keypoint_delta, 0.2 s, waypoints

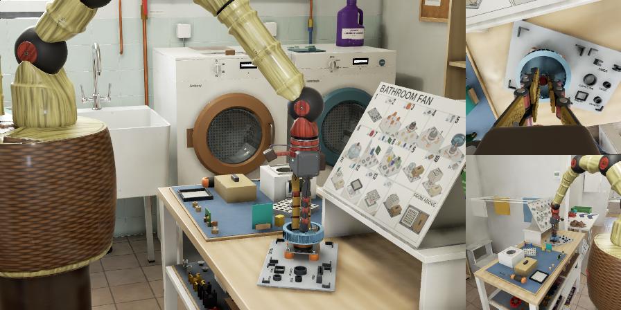R 163 529 1492, 0 100 0, 15 0 -99, 13. Base. Camera 616, 0 24 97, 100 0 0

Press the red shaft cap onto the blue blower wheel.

R500504500501500495499500507
